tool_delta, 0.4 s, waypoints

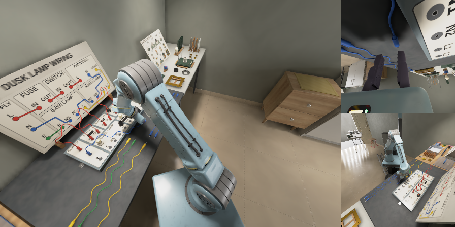R -199 619 484, 25 92 29, -76 0 65, 27. Base. Camera 677, 0 76 65, 100 0 0

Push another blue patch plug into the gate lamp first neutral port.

R492507516501505502500 B500500500
